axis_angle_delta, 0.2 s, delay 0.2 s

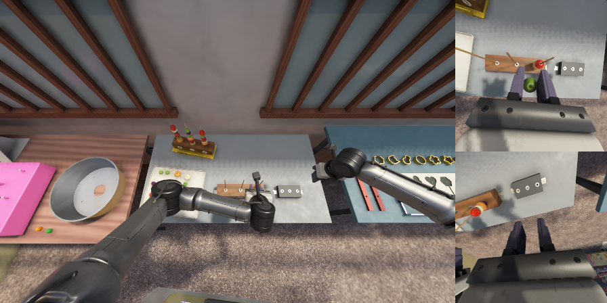R 436 -355 318, 0 0 -100, 0 -100 0, 24. L 366 -97 288, 62 1 -78, 2 -100 0, 25. Base. Head 6 64. Camera 221 6 941, 43 4 -90, 10 -99 0

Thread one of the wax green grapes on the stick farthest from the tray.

right position: 0.0 0.0 0.0; rotation: 0.67 -0.73 0.13 0.1
left position: 1.1 -3.8 1.9; rotation: -0.68 -0.66 -0.33 0.2; gripper: 2.0
base: 0.0 0.0 0.0
head: 0.1 0.0
